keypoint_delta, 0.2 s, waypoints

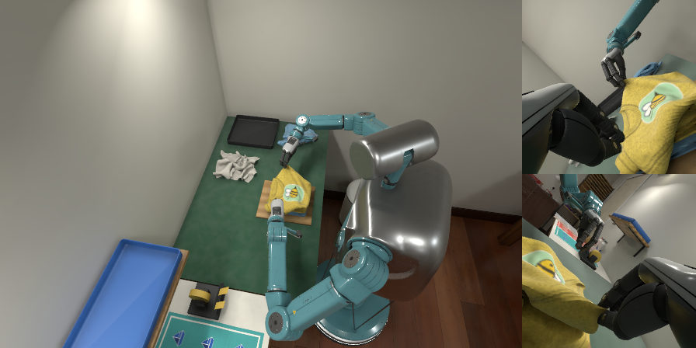R 61 1069 897, -29 87 -41, -49 -50 -72, 0, tips 13 45 122, 21 54 126, 5 49 122. L 19 1067 647, -1 88 47, 3 47 -88, 0, tips 12 -42 123, 23 -50 126, 3 -51 126. Base. Camera 1195, -4 78 62, 100 5 0

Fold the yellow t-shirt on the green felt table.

R500501502500500502500500502t506528485i498476488m500495497 L499499504501501496501502497t501500500i501498501m500500499
